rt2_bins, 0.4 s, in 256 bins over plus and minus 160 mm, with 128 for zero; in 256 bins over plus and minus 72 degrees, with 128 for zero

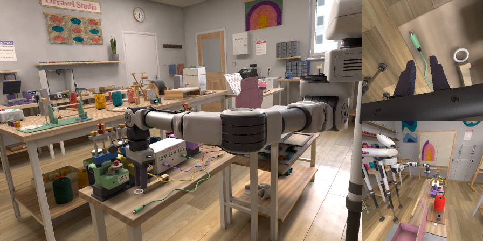R 763 231 86, 3 5 -100, 91 -42 1, 24. Camera 288 826 445, 45 -87 -21, -89 -45 -7

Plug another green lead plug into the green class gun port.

0 127 145 110 127 128 148 199
